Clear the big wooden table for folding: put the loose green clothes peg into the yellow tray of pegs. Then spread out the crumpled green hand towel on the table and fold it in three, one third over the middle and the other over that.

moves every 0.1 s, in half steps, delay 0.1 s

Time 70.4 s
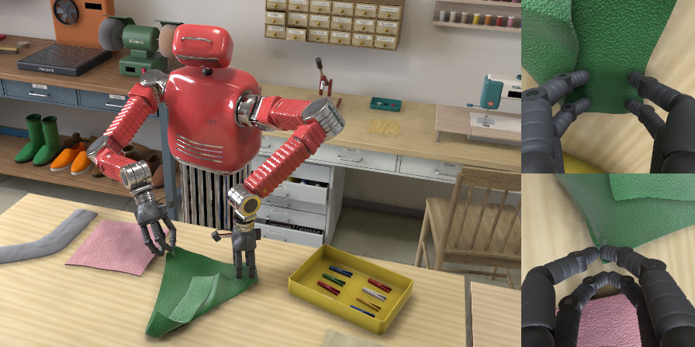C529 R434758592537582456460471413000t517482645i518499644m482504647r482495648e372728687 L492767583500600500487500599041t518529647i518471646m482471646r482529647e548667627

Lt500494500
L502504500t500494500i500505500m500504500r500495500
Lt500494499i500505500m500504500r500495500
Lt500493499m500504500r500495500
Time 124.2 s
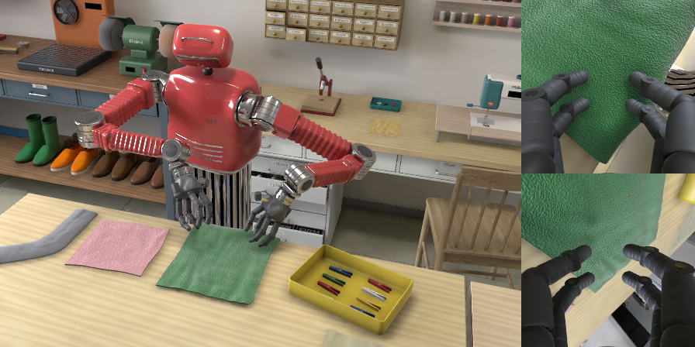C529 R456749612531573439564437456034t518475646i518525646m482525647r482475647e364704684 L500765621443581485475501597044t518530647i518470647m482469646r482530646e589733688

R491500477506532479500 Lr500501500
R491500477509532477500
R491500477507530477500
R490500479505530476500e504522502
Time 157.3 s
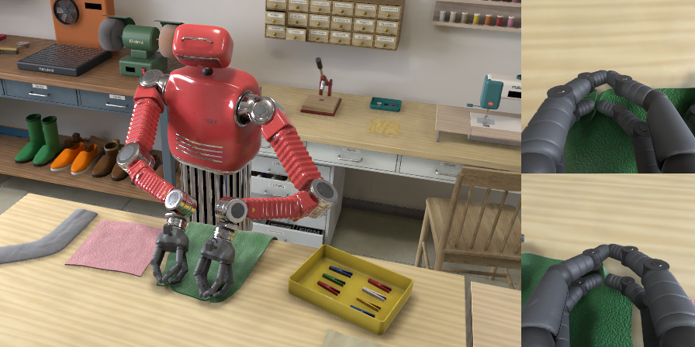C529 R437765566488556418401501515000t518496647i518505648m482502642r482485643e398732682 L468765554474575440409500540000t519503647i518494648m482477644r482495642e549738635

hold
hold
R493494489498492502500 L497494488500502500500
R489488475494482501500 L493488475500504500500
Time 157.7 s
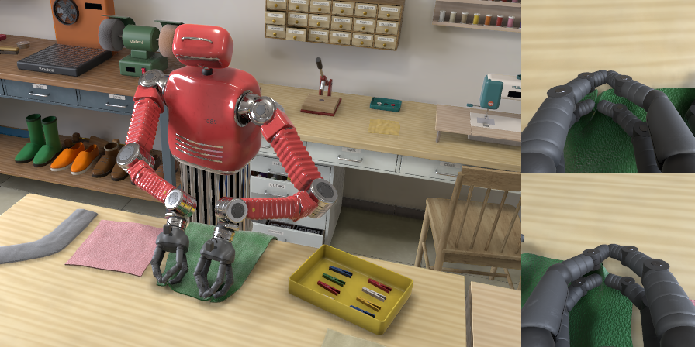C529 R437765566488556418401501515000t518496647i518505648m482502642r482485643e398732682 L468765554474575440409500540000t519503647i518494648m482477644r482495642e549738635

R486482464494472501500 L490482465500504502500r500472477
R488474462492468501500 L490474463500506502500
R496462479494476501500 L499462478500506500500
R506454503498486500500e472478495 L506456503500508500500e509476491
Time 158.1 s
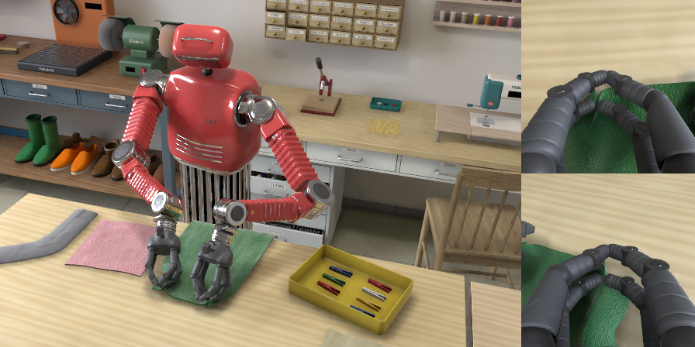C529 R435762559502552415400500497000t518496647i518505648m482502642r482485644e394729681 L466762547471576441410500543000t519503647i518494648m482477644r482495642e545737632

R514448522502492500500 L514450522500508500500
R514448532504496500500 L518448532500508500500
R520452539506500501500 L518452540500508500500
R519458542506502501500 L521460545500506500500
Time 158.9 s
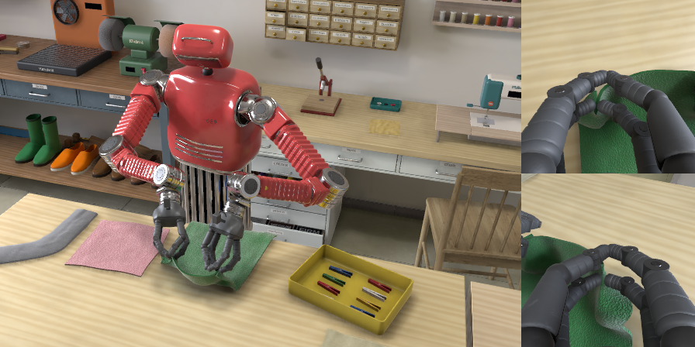C529 R442745572508556418400500490000t518496647i518505648m482502641r482485644e384725681 L472746561465575444415500553000t519503647i518494648m482477644r482495642e558728635

R524490557506502501500 L524490557502506500500
R524496557506502501500 L524496557500508500500
R524506555506500501500 L522506557500508500500
R522514553506500501500e495512506 L522514555500506500500e552440536
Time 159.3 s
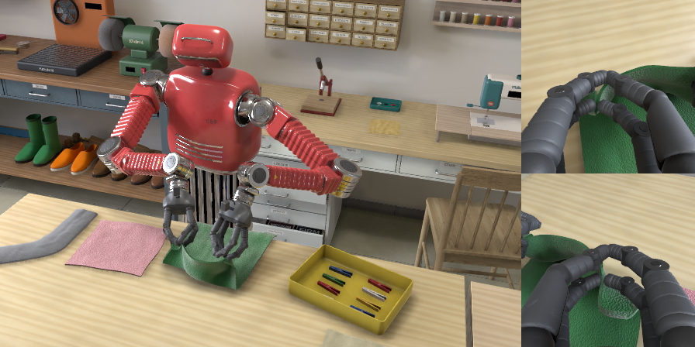C529 R447743584507559420400500491000t518496647i518505648m482502641r482485644e382727683 L477744573463575446418500557000t519503647i518494648m482478644r482495643e570721641

R520520553506502501500 L520520555502506500500
R518522552506502503500 L520522553502508500500
R517526546 L519526548500508500500
R516530540504500500500 L515528542500506500500
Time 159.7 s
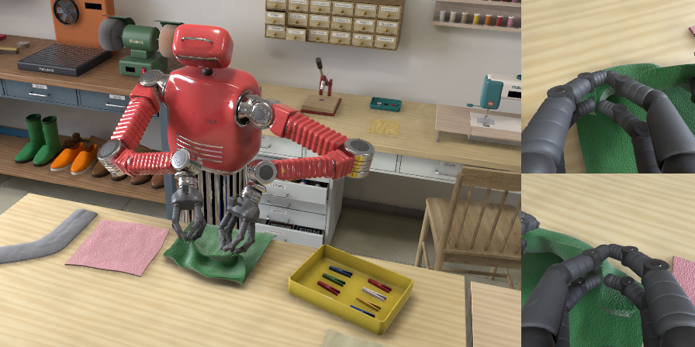C529 R452748595506562422400499492000t518496647i518505648m482502642r482485644e382731685 L482749584460576448421500561000t519503647i518494648m482478644r482495643e580706649

R512530532e499518510 L510530533
R509526525e497512508 L509526525502504500500
R508524519502500500500 L510524521
R508520519 L508518519500502500500
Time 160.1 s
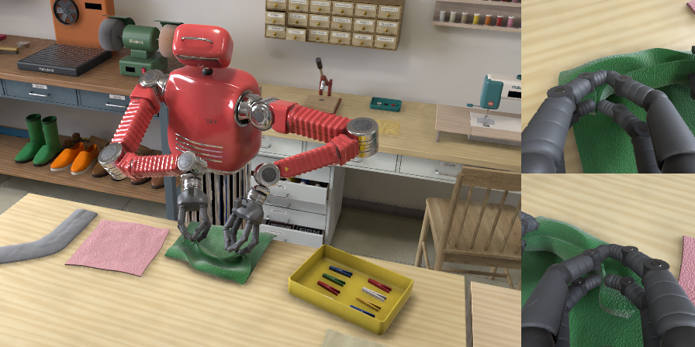C529 R454754602506564423400499492000t518496647i518505648m482502642r482485644e381735687 L484755591458576450423500564000t519503647i518494648m482478644r482495643e583691652

R505510513 L505510513
L502502504
hold
hold
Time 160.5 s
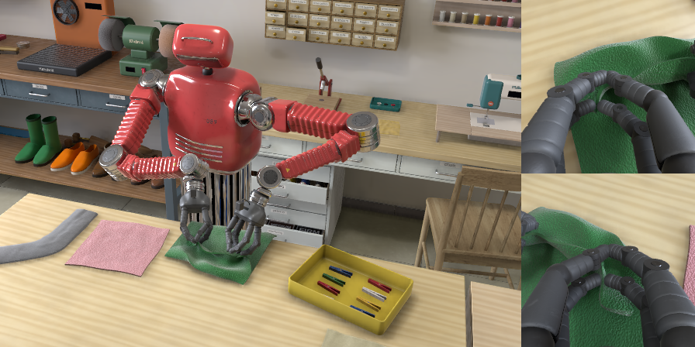C529 R455757605506564423400500492000t518496647i518505648m482502642r482485644e382737688 L485758594458576450424500565000t519503647i518494648m482478644r482495643e583688652

hold
Rt500528481r500530483
Rt500516489i500472480m500486491r500520490
Rt500491498i500502495m500511502r500499500
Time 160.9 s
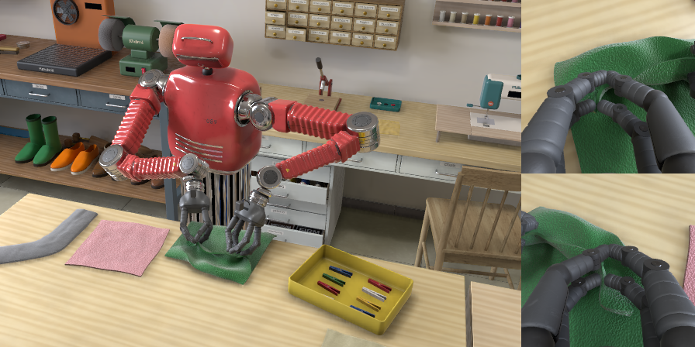C529 R455757604506564424400500492000t518496647i518505648m482502642r482485644e382737688 L485758594458576450424500564000t519503647i518494648m482478644r482495643e583688652

Rt500477500i500525499m500529505r500484503
Rt500479501i500528501m500531505r500481503
Rt500481501m500523503
Rm500509500r500493500
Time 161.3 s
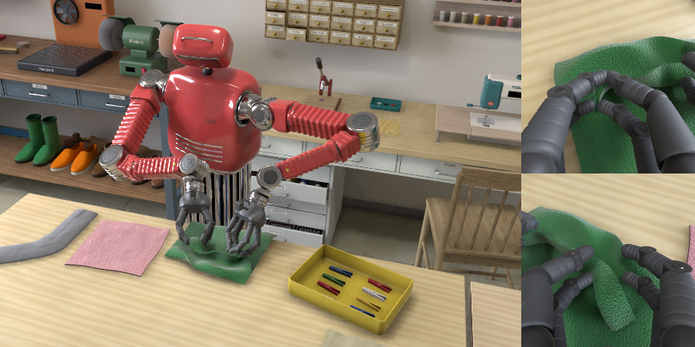C529 R455757604506564424400499492041t518472646i518529647m482531647r482468647e382737688 L485758594458576450424500564000t519503647i518494648m482478644r482495643e583688652

Rm500502500r500498500
Rt500498500
hold
R500496500r500501500
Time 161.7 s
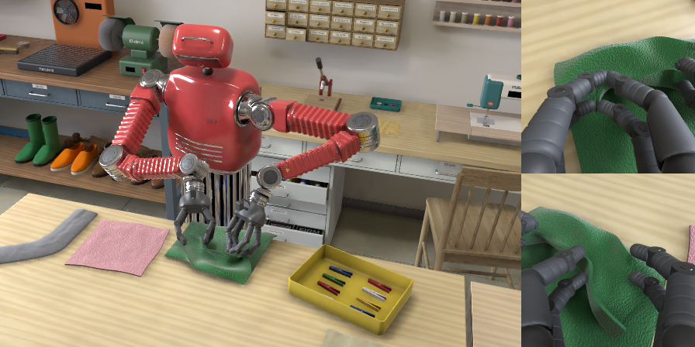C529 R455757604506564424400499492049t518467646i518532647m482534647r482466647e382737688 L485758594458576450424500564000t519503647i518494648m482478644r482495643e583688652

R500482496
R501466492
R497452492
R493444493502498500500e493470487
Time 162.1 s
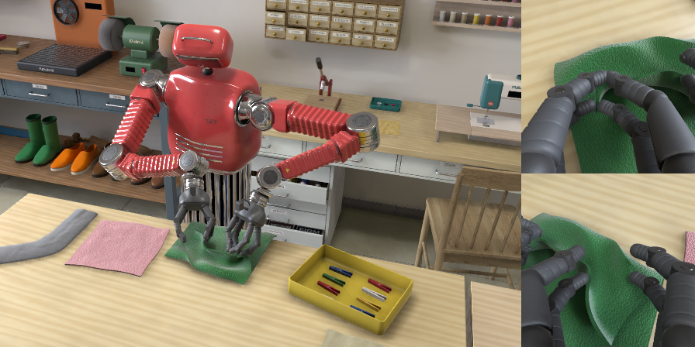C529 R455752603506564424400500492049t518467646i518532647m482534647r482467647e382735686 L485758594458576450424500564000t519503647i518494648m482478644r482495643e583688652

R486440500e487468488
R479444508502500500500e483472492
R479446512504500500500e483474494
R477444511e483474494
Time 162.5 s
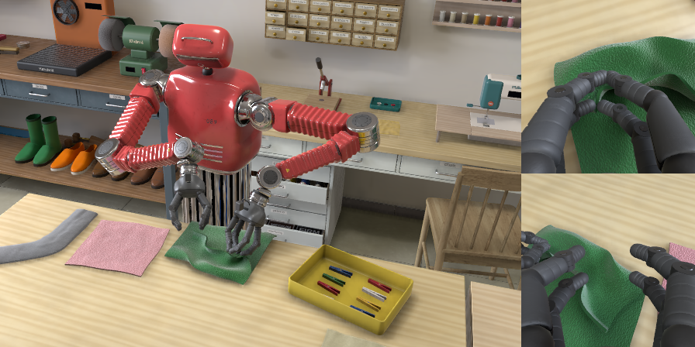C529 R452741604507565425400500491049t518467646i518532647m482534647r482467647e380730685 L485758594458576450424500564000t519503647i518494648m482478644r482495643e583688652

R481454510502500500500e486480496
R485466508e490486497
R493480505502500500500
hold
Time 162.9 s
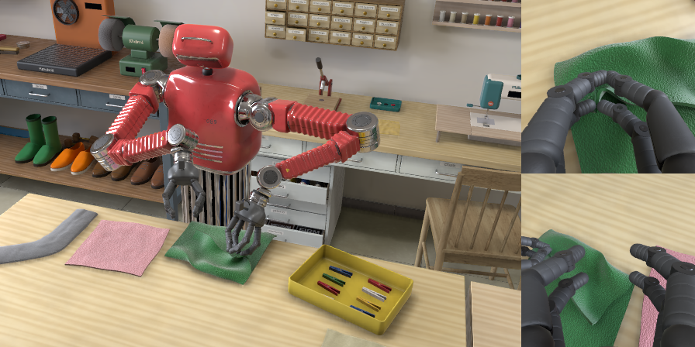C529 R448733605507567426400500491049t518467646i518532647m482534647r482467647e377725684 L485758594458576450424500564000t519503647i518494648m482478644r482495643e583688652

hold
hold
R504508515 L502498500
R509520529 L506500501
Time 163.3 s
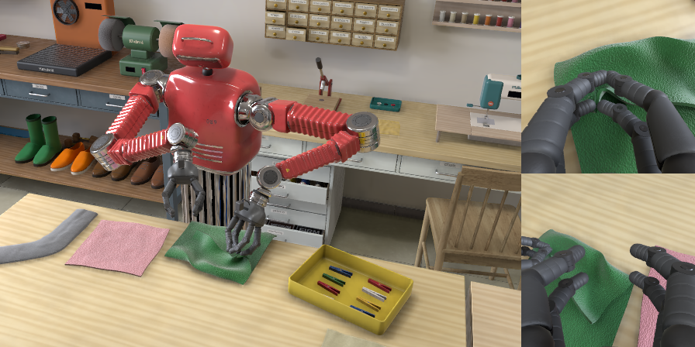C529 R448733606507567426400500491049t518467646i518532647m482534647r482467647e377725683 L485758594458576450424500564000t519503647i518494648m482478644r482495643e583688652

R515532544 L508500501
R520542557500502500500e498532516 L506500501
R521546563e498534518 L506500501
R520548567e500538518 L506500501
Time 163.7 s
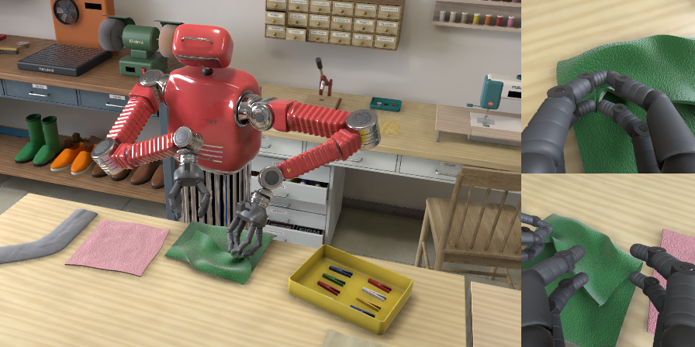C529 R451741616506567426400500492049t518467646i518532647m482534647r482467647e377730686 L486758594458576450424500564000t519503647i518494648m482478644r482495643e583686653

R522550569e502540518 L506500501
R521550563500500500500 L508500501498500500500
R520556555e512560532 L508500501
R514556540e516566538 L506500503
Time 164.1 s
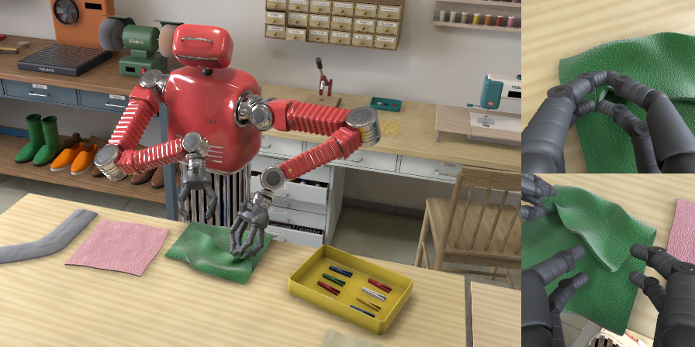C529 R456752629506567426400500492049t518467646i518532647m482534647r482467647e377738690 L488759593458576450423500564000t519503647i518494648m482478644r482495643e583684653

R508548521e514556536 L506500501
R503536506e510544533 L506500499
R500530500e505530525 L506500501
R500524500e498518514 L506500501
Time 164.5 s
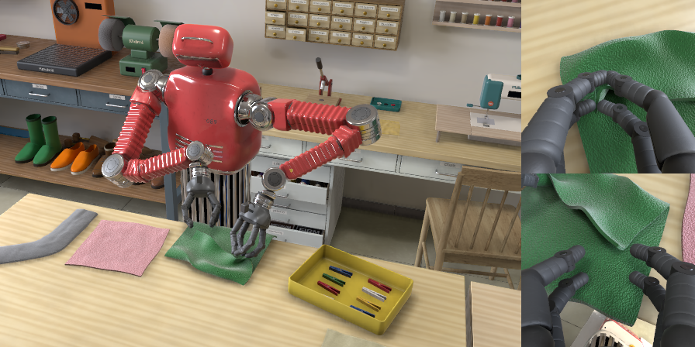C529 R457763633506567426400500492049t518467646i518532647m482534647r482467647e380752699 L489760593458575450424500564000t519503647i518494648m482478644r482495643e583682654

R500514500e497508506
hold
R500502500500500500500m500499500
hold
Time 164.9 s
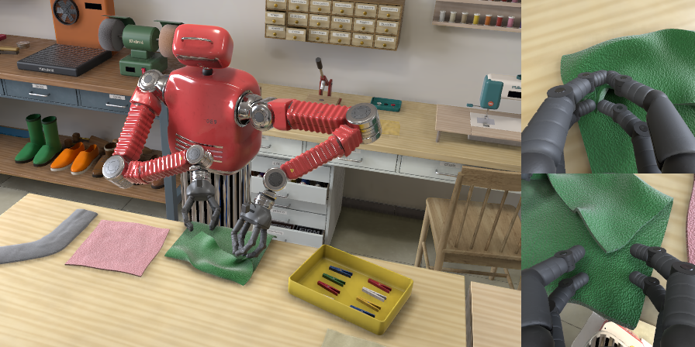C529 R457765633506567426400500492049t518467646i518532647m482534647r482467646e380753699 L490760593458575450424500564000t519503647i518494648m482478644r482495643e583682654

Rr500499500
hold
R499500494 Lt500474483i500540471m500527489r500477481
R494500481 Lt500495494i500516489m500513497r500499496
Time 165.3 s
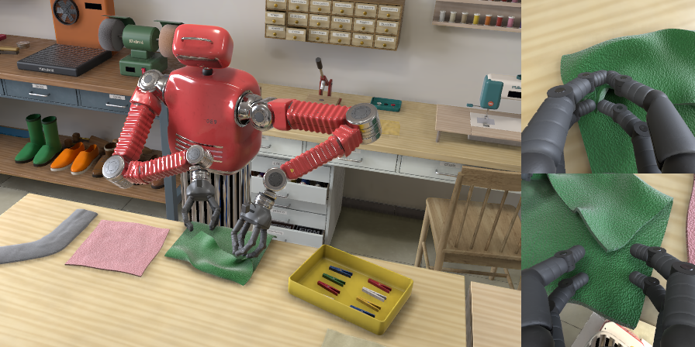C529 R457765633506567426400500492049t518467646i518532647m482533646r482467646e380753700 L490760593458575450424500564000t519503647i518494648m482478644r482495643e583682654

R491500471r500500501 Lt500515498i500485497m500496502r500527503
R488500464 Lt500527500i500473499m500489503r500537504
R488500464 Lt500524501m500485503r500537503
R488500468e493488493 Lt500516500m500491501r500519501
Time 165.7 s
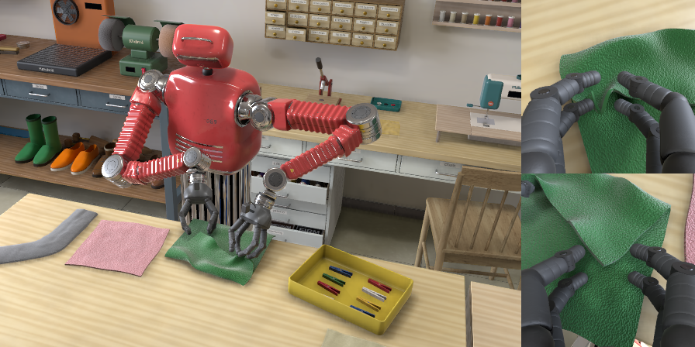C529 R455765626506567426400500491049t518467646i518532647m482532646r482466647e379752699 L490760593458575450424500564037t518527647i518474647m482470646r482528646e583682654

R491500477e493488493 L500498502t500506500r500506500
Rm500501501 Lr500499500
R498500496r500502500
hold
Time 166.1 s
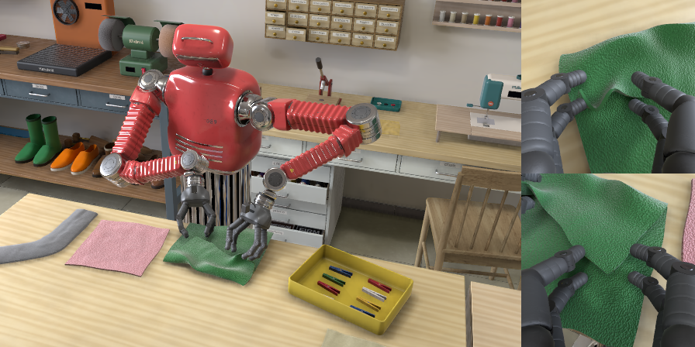C529 R454764623507567426400500491049t518467646i518532647m482532647r482466647e379750698 L490760594458575450424500564050t518533647i518467647m482467646r482533646e583682654

Li500499500
Rm500501500
Rm500502500
hold
R500500504 L502488502
R502500514r500502499 L505472507500502502500
R505500523 L505460511500510502500
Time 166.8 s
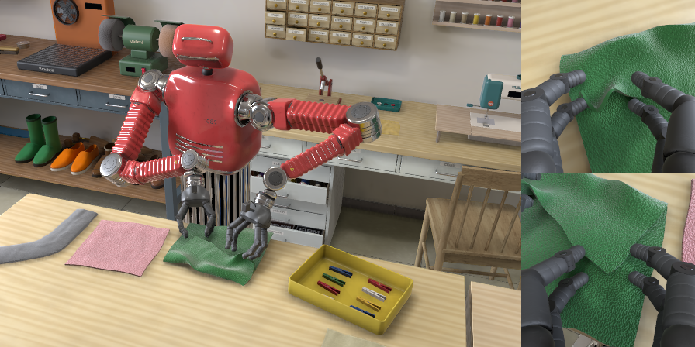C529 R454764624506567426400500492049t518467646i518532647m482533647r482467647e379750698 L490758594457575450424500565050t518533647i518467647m482467646r482533646e583681654

R507500527502500500500 L499458512502520500500
R508500521 L487466509502528498500
L475476505500534498500
Rm500499500r500499501 L475486503500528500500e452430480
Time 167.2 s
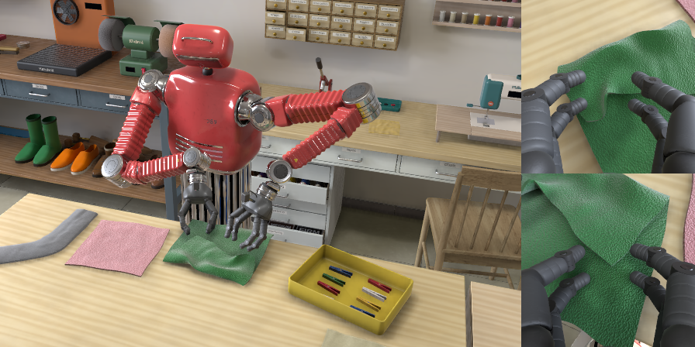C529 R456765628506567426400500492049t518467646i518532647m482535647r482469646e379752699 L488751596450576458435500576050t518533647i518467647m482467646r482533646e580666656

Rr500498501 L488492501500514502500e467456486
Le490486497
R502500502m500499500r500497501
Rm500498500
